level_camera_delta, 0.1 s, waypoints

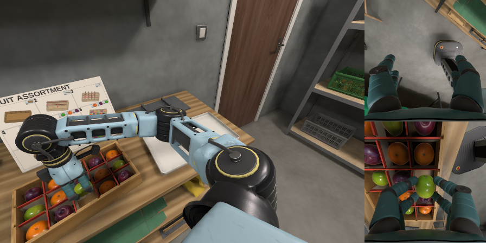R -308 449 250, 1 100 0, 65 -1 -76, 27, tips 19 -21 130, 19 22 131, -19 21 131, -19 -20 131. L -415 261 -302, 0 100 0, 46 0 89, 112, tips 19 66 131, 19 -66 131, -19 -66 131, -19 66 131. Base. Head -62 38. Camera 558, 0 61 79, 100 0 0

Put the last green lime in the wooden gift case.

R494504497500500501485t500507498i500487496m500489496r500513496 L501499501500500500500 B500500500 E501500
